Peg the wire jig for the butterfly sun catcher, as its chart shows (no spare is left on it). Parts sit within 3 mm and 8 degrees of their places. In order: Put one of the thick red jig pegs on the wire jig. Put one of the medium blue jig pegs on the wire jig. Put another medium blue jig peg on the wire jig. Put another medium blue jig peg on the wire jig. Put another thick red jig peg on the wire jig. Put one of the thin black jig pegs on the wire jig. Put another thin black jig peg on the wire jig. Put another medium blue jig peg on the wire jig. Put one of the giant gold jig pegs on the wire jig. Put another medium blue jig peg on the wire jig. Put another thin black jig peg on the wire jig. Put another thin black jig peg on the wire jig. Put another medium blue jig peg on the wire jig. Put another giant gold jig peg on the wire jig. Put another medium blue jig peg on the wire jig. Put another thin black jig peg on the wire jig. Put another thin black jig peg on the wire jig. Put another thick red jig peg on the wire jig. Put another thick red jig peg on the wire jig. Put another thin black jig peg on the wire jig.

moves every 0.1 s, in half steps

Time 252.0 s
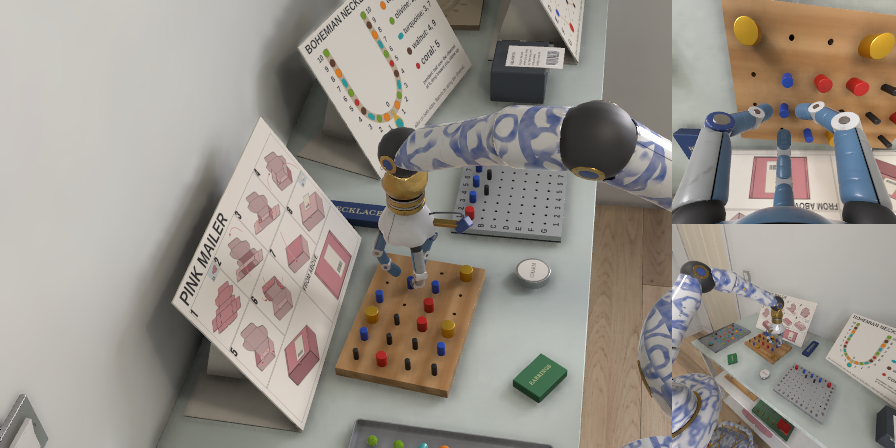C542 R499784531500600500431500428031t500477647i520512646m480512647e558685487

hold
hold
R500514500t500505500i496498500m505497500
R499526501
R499524501t500505500i496498500
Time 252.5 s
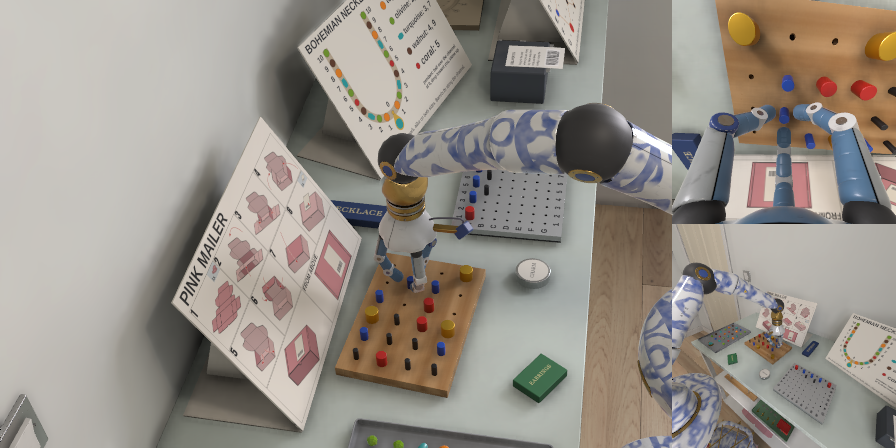C542 R499787532501600500431500428023t500481647i518510647m483510647e557687487

R500514500t500505500i496498500m505497500
Rt500505500i496498500m505497500
Rt500505500i496497500m505497500
Rt500505500i496497500m505497500
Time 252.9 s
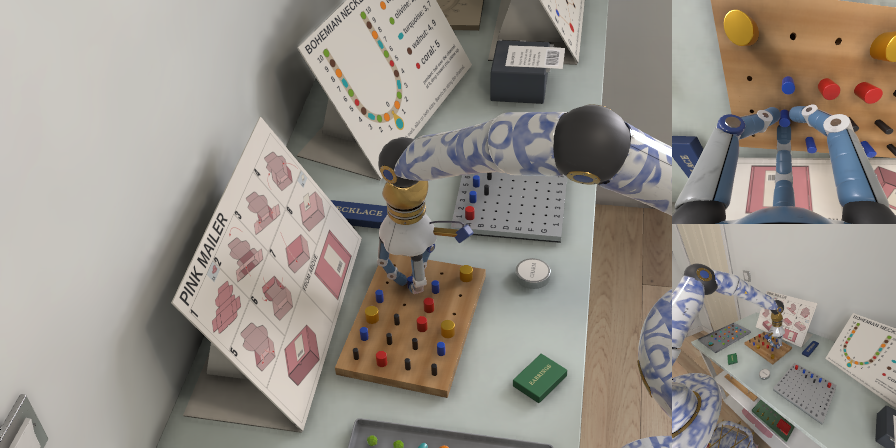C542 R499789532500600500431500428012t500487647i513508647m488507647e556687488

Rt500505500i496497500m505497500
Rt500501499i499500499m502499499
R500498500t500505497i494497497m507496496
R500488500t500509495i489494493m512493492
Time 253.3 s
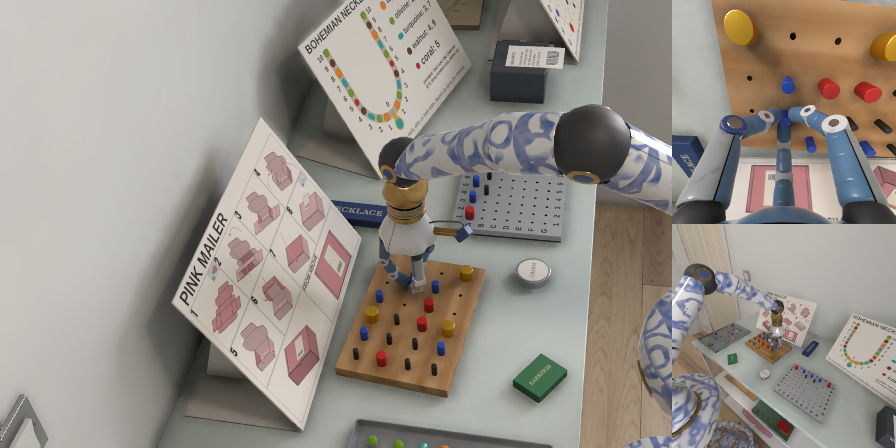C542 R499788531500600500431500428009t500488647i512507647m490506647e556687488

R500474500t500511494i486492492m515492491
R501458501m514492491
R505450506500502500500
R526452523500508500500
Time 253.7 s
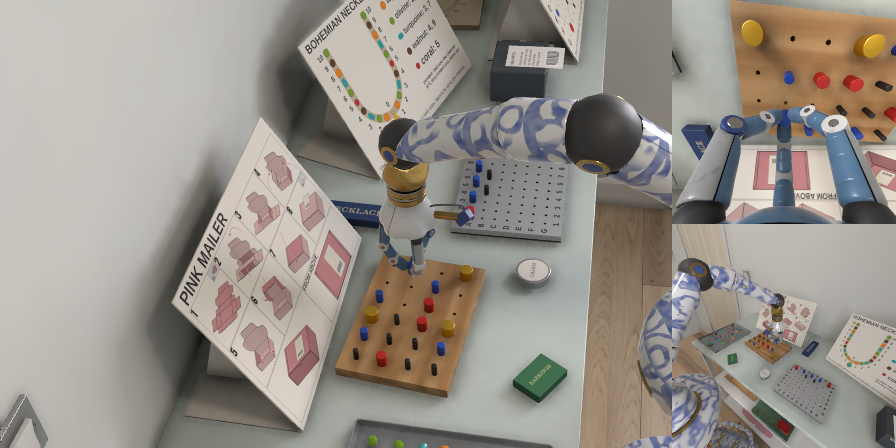C542 R500779533500600500430500429008t500489646i512507646m491506646e559683488

R546460542500514500500e524474508
R560476559500520500500e520478514
R568492568499524499500e517480522
R573498569499528499500e514484528
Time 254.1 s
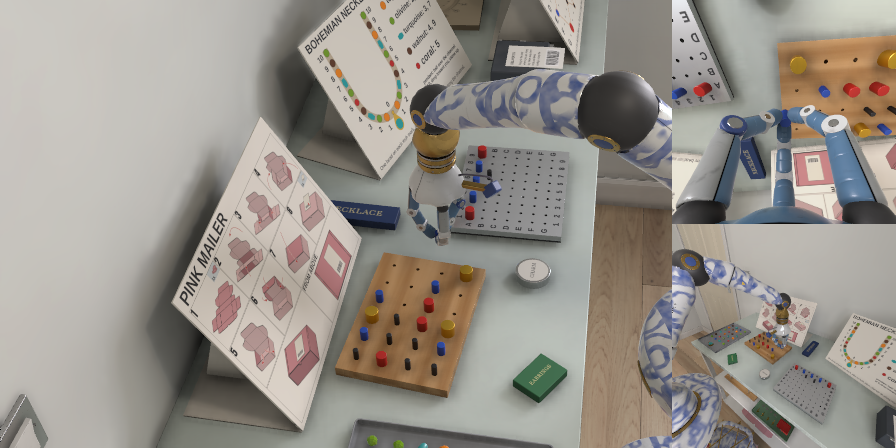C542 R514774546500600500419500441008t500489646i512507646m491506646e564678491

R573500569500530500500e513488526
R573502569501528499500
R573502569501526499500
R566506565500520500500
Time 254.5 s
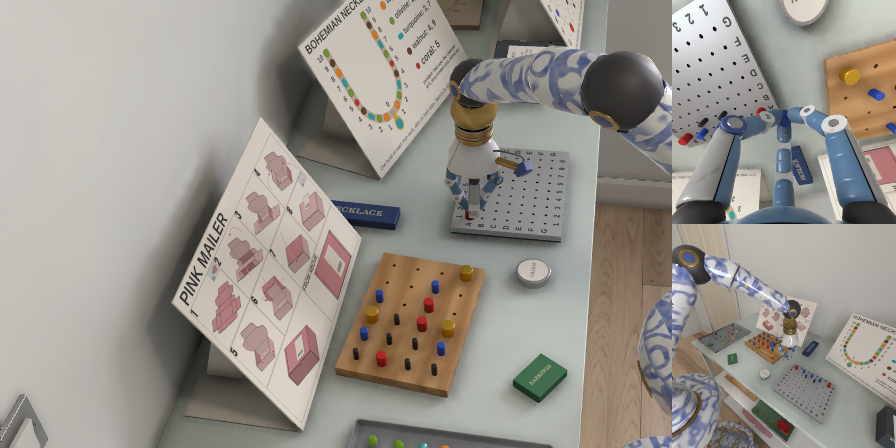C542 R529775561499600500409499459008t500489646i512507646m491506646e567675498

R558516556500514500500
R543528542500508497500
R530536527
R513534515
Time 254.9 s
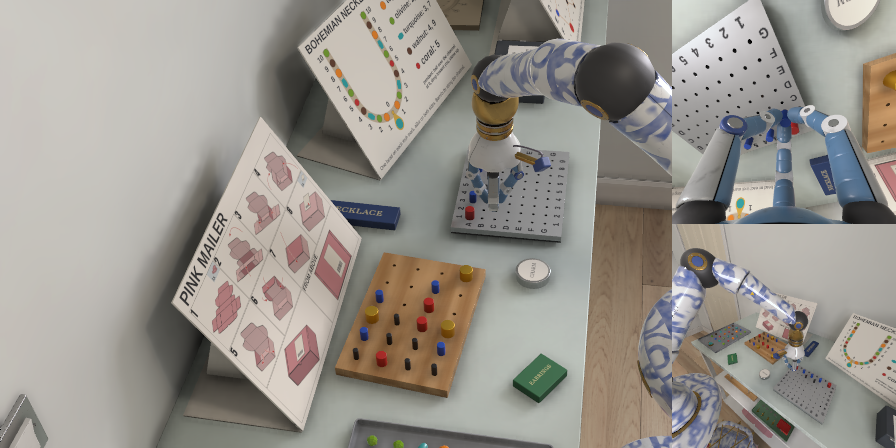C542 R538781570500600499407500464008t500489646i512507646m491506646e567677505

R504528504
R500520500
R499512499
Re495504494
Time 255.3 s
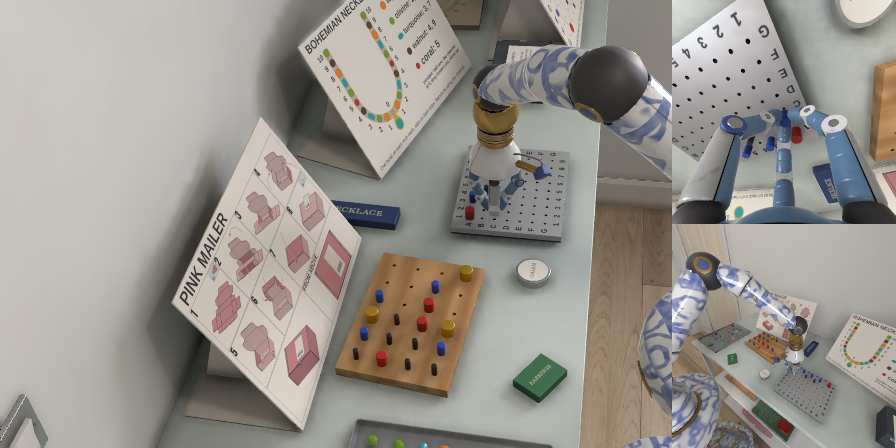C542 R538785570500600500407500464008t500489646i512507646m491506646e565679506

hold
hold
R503500500
hold
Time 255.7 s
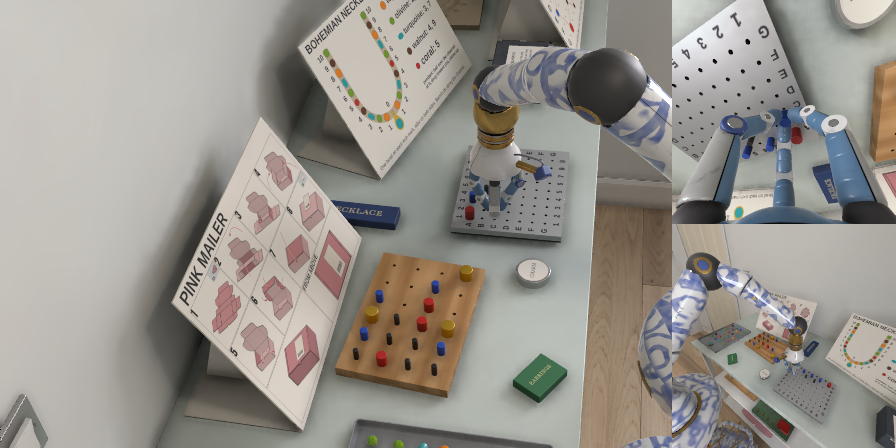C542 R538785570500600500407500464008t500489646i512507646m491506646e565679506

R500500500
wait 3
R500500503
R500502503
R499506501
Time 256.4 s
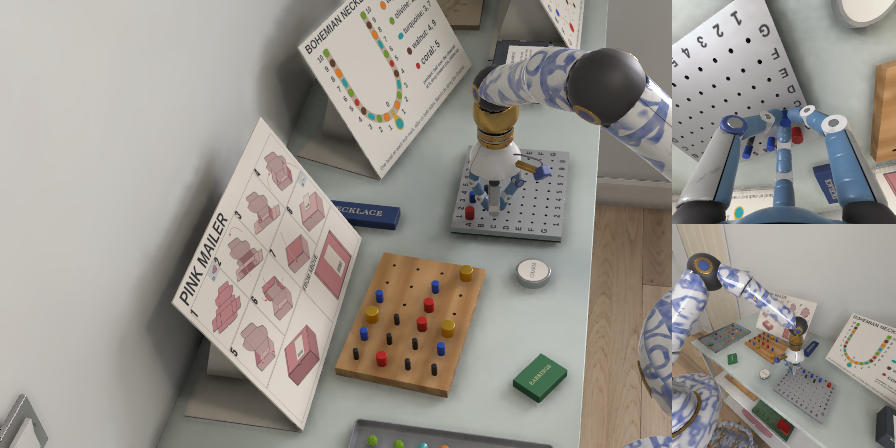C542 R538786570500600500407500463008t500489646i512507646m491506646e564679506

R500510500
R500510500i486493492m513492492
R500510500
R500510500
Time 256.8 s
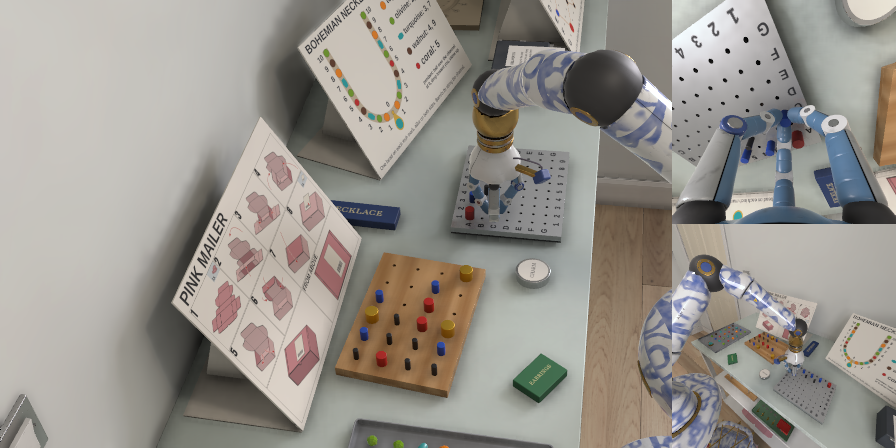C542 R538788570500600500407500464008t500489646i512507646m491506646e564680507

R500510500
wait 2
Rt500507496i489494494m510494494
R500500500t500502499i496498498m503498498
Rt500499500i501500500m499500500
R500500500t500499500i501501500m499501500
Rt500498500i501501500m499501500
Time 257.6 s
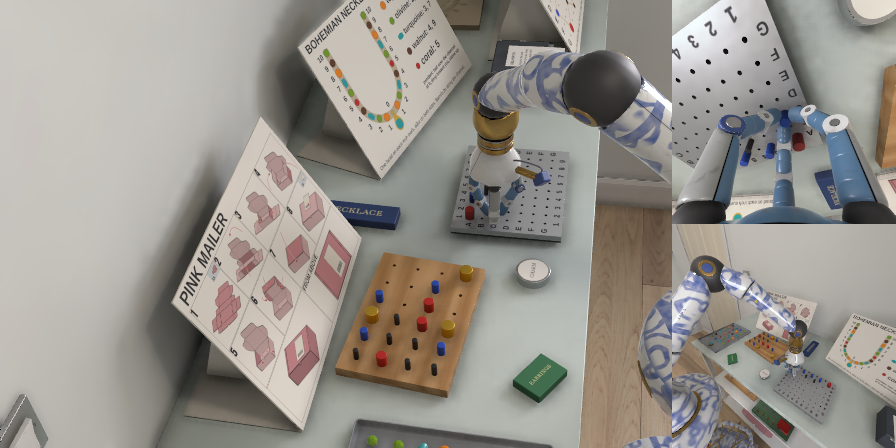C542 R538789570500600500407500464011t500487646i513507646m489506647e563681507

R499498499t500498500i502501500m498501500
R500492500t500494500i505503500m494504500
R500482500t500489500i510506500m490506500
R500470500t500488500i510506500m489507500
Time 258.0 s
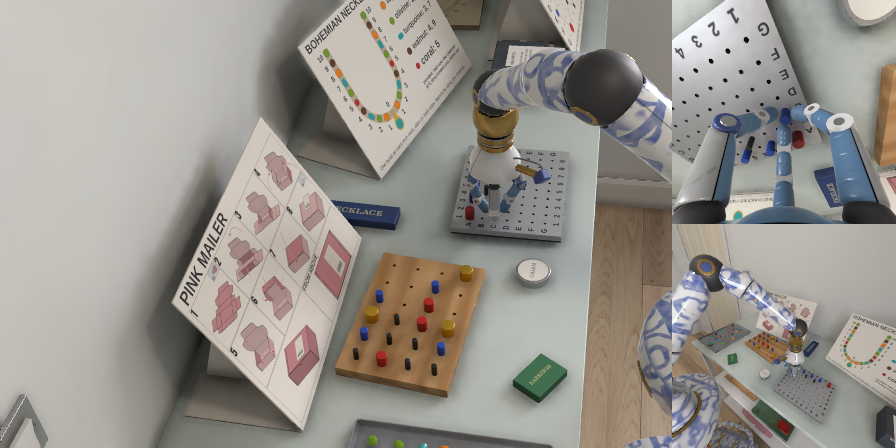C542 R538787570500600500407500464023t500481646i518510646m484509647e564680507

R499460496500498500500t500491500i506504500
R490458477500490500500
R480462454500482500500i501501500m498501500
R471476435500474500500e515480457
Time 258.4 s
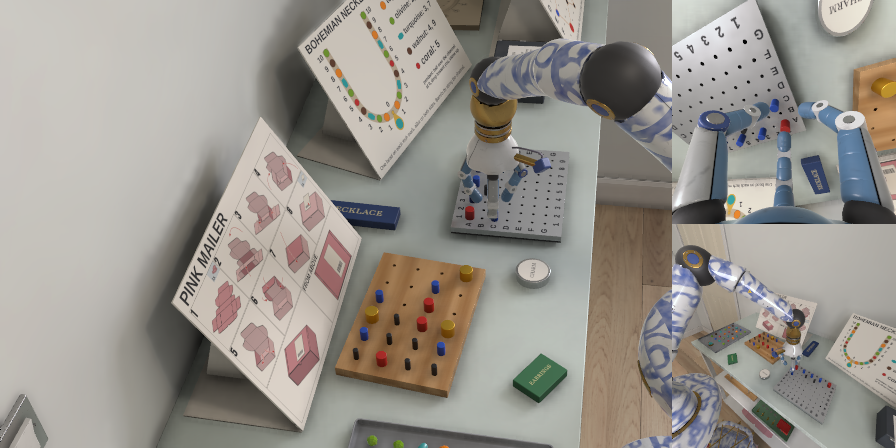C542 R536778565500600500410500457039t500472646i524514646m476514647e568675502

R465490424500466500500e511486455
R462498419500464500500
R463502420499466499500
R466506423499472499500
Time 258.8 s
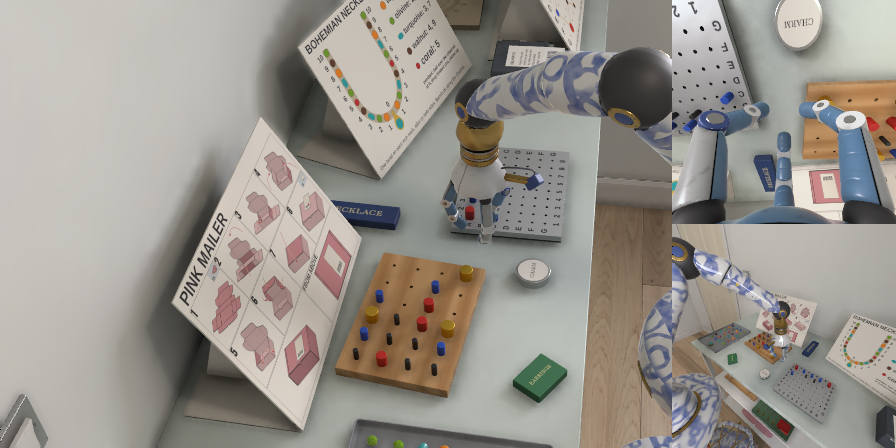C542 R528777547500600500424500435040t500472646i524514646m476514647e571672493

R468512432500480500500
R476518446499488501500
R485524465
R491522484
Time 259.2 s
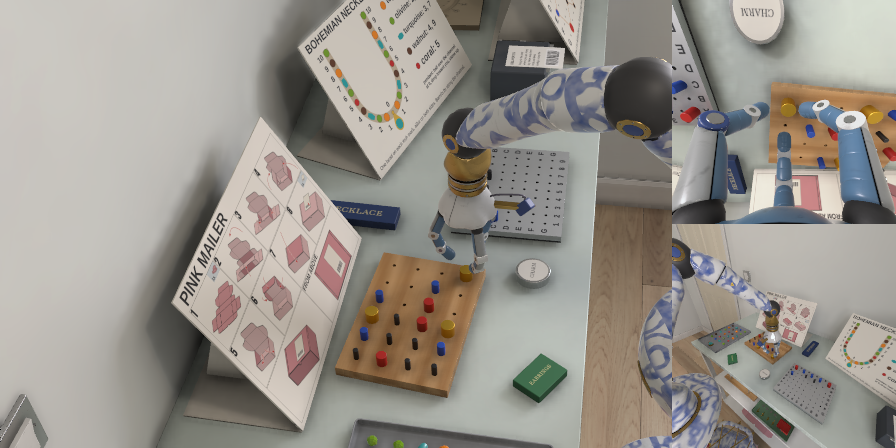C542 R523781535500600500431500428040t500472646i524514646m476514647e571672488

R497518494
hold
hold
hold
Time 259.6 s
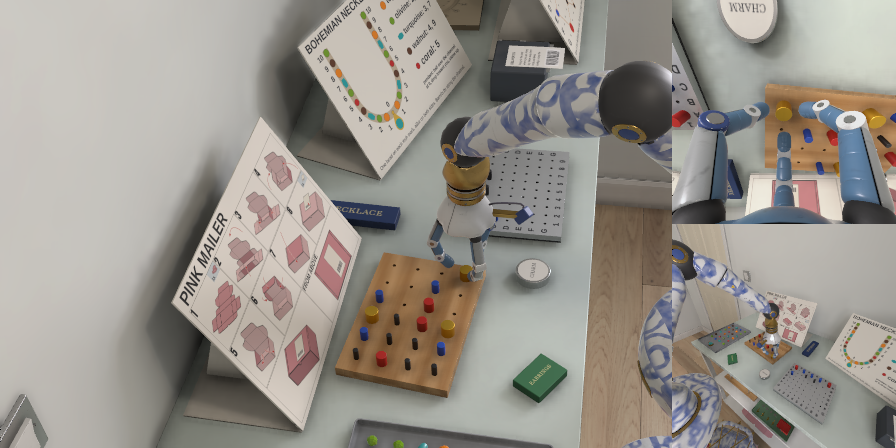C542 R522784535500600500431500428040t500472646i524514646m476514647e570673488

hold
hold
R500512500t500504500i497498500m504497500e490508495
R499522501
R499520501t500504500i497498500m504497500
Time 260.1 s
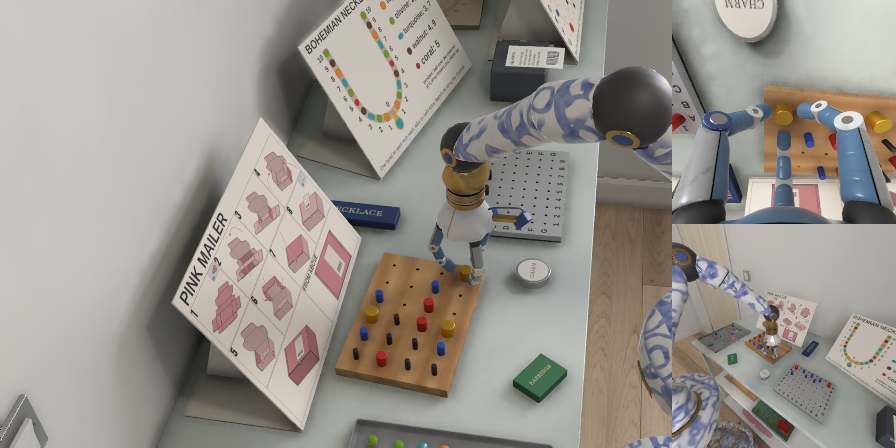C542 R522787535500600500431500428033t500476646i522513646m479512647e568674488

R501514501t500504500i496498500m505497500
Rt500504500
Rt500504500i496498500m505498500
Rt500504500i496498500m505497500
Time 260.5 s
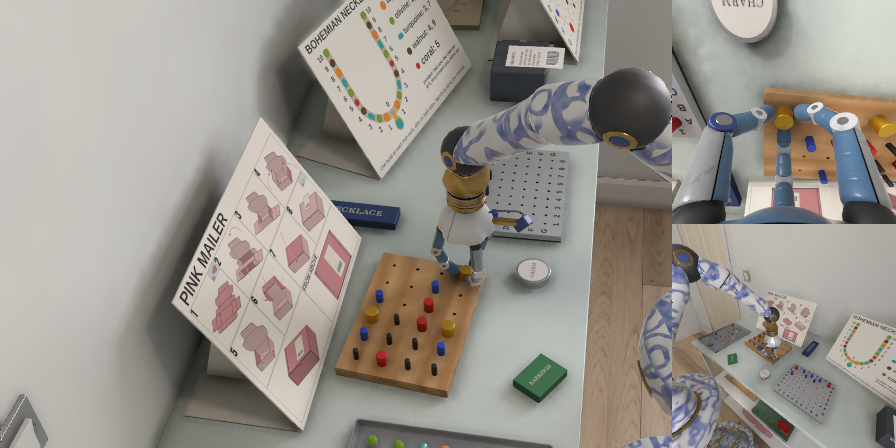C542 R522788535500600500431500428024t500480646i518511646m484509647e567675488

Rt500504500i496498500m505497500
Rt500504500i496498500m505497499
R500498500t500499500i496497500m500500499
R500488500t500502499i498498499m504497498
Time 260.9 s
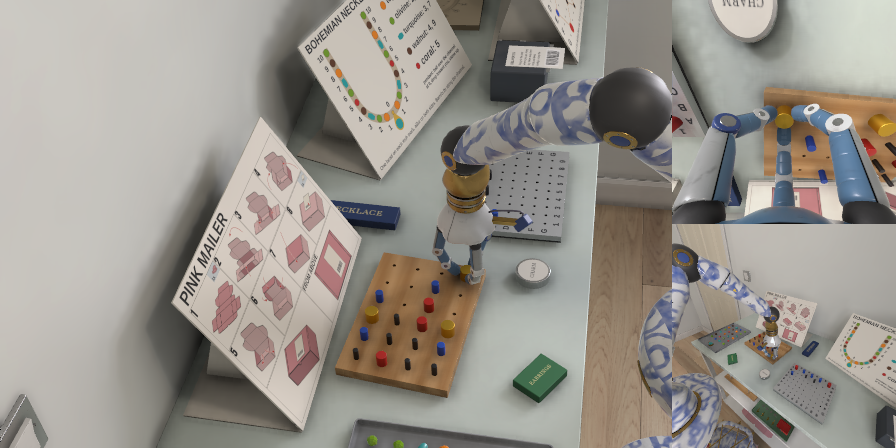C542 R522787535500600500431500428020t500482647i516509647m485508647e567675488

R500474500t500506497i493496496m510494495
R501456501t500509496i491495495m512493494
R504448507m510494495
R514452536500506500500m510494495
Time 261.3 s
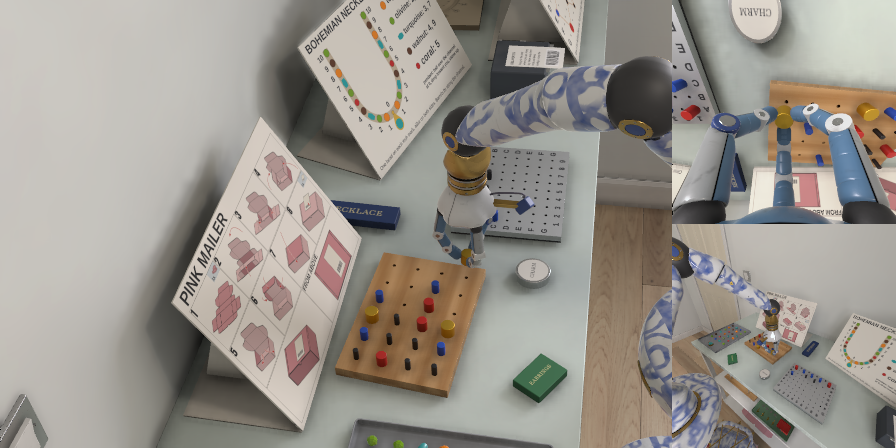C542 R523778536500600500430500428017t500483646i515508646m487508646e572671488

R525462567500510500500t500509496i489495494m512493494
R533478588499512499500t500508497i491495495m510494495e495504537
R537492598500514497500t500507497i492496496m509494495e485514543
R538500603501516499500e483516550
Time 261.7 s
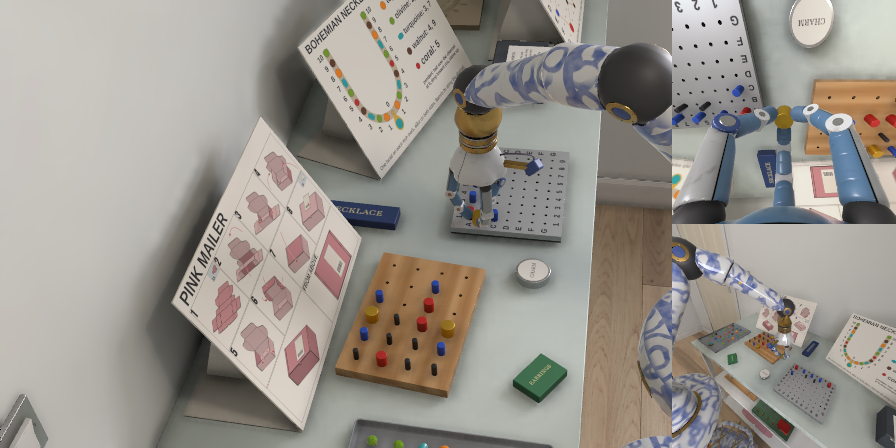C542 R530774556500600499424500435017t500483646i515509646m487508647e571672496

R540500604501518501500e484518554
R541500603501518501500
R538500600501516499500
R536506594501512499500
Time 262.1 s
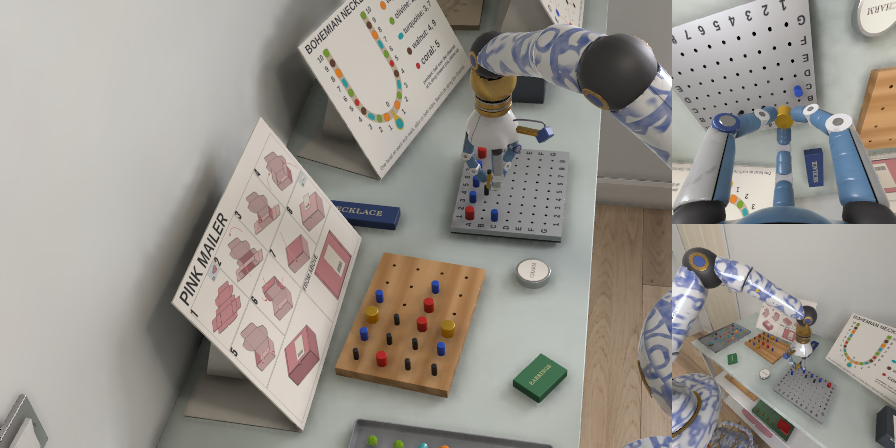C542 R538774579500600499416500446017t500483646i515509646m487507647e568676509

R531514582500508500500t500508497i491495496m510493495
R523526562501504501500
R515536540503502500500
R507536520e485522516
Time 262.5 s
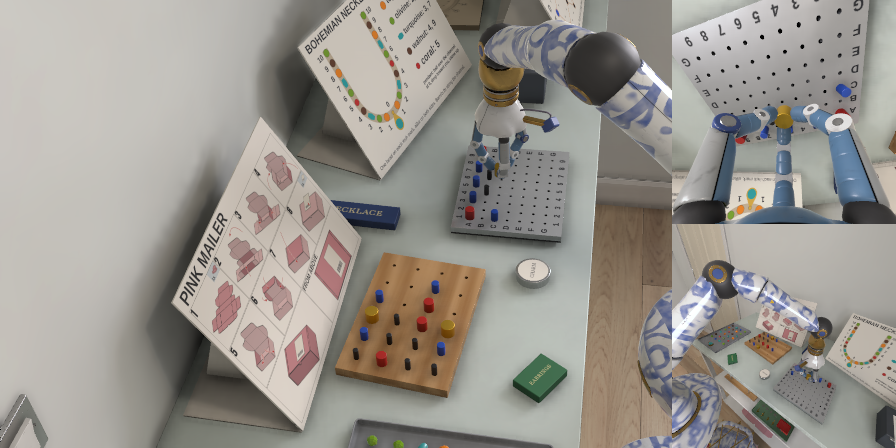C542 R543781591501600499415500448017t500483646i515509646m487507647e566683520

R503532506m509494495e487516506
R500522500e494510503
R501514499e499504501
Re497502500
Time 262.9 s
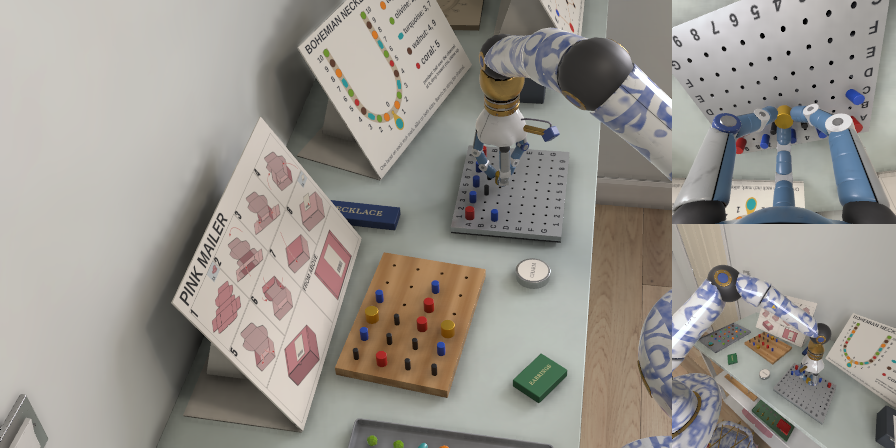C542 R543785591500600500414500448017t500483646i515509646m487507647e565685522

hold
hold
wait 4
R499500501
hold
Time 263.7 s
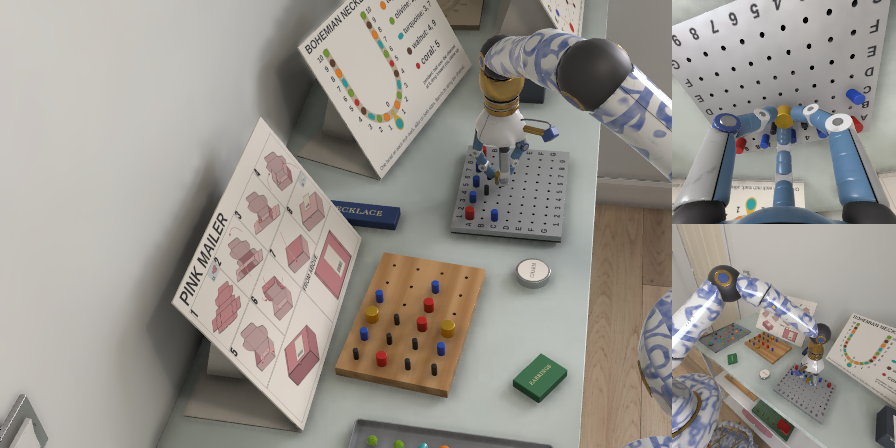C542 R543785591500600500415500448017t500483646i515509646m487507647e564685521

R499502501
R499506501
R500510500
R500510500
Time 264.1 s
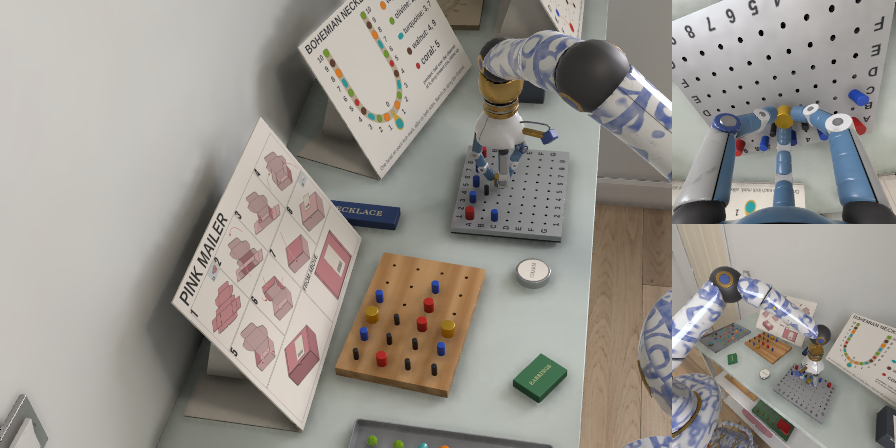C542 R543787591500600500414500448017t500483646i515509646m487507647e564686522

R500510500
R500510500
R500508500m508493495
hold
Rt500509496i490495495m509492495
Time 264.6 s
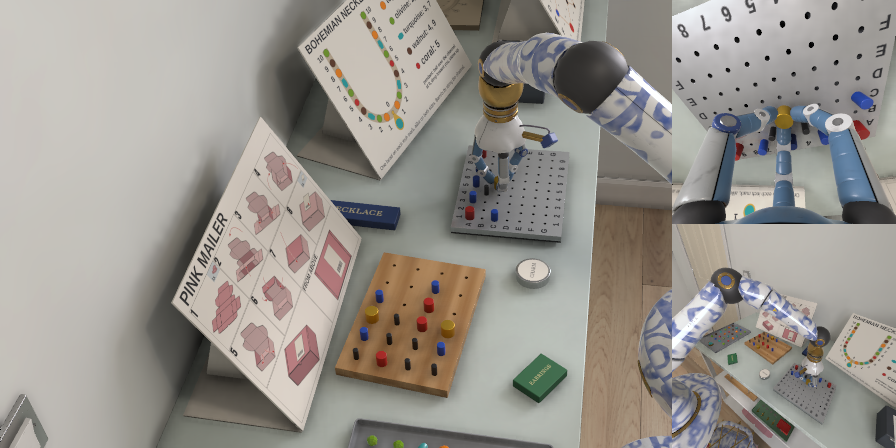C542 R543789591500600500414500448017t500483646i515509646m487507647e563687522

Rt500510495i489494494m511492494
Rt500511495i487493493m512491493
Rt500505498i494497497m506495497
R500500500t500499500i500500501m500499500
Ri501500500m499500500
Rt500498500i502501500m499501500
R501500501t500498500m498501500
Rt500497500i503501500m498501500
R500494500t500496500i504502500m494503500
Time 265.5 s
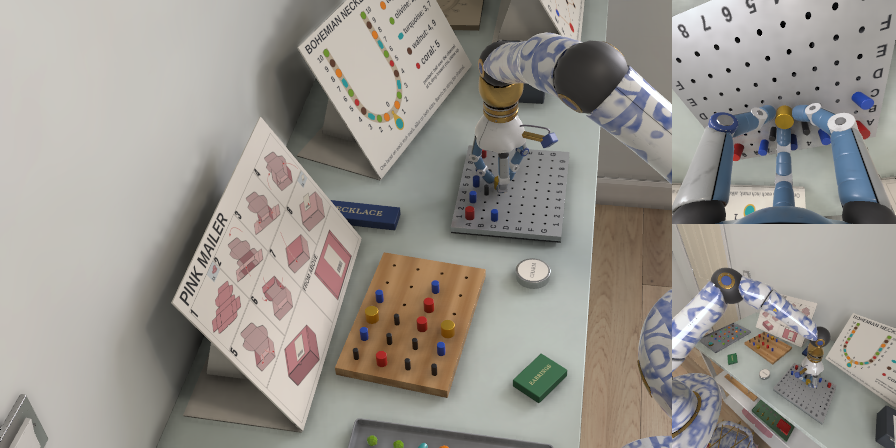C542 R543789591500600500414500448023t500480646i517510646m484509647e563687523

R500486500
R500474500i502501500
R500460497
R490456480
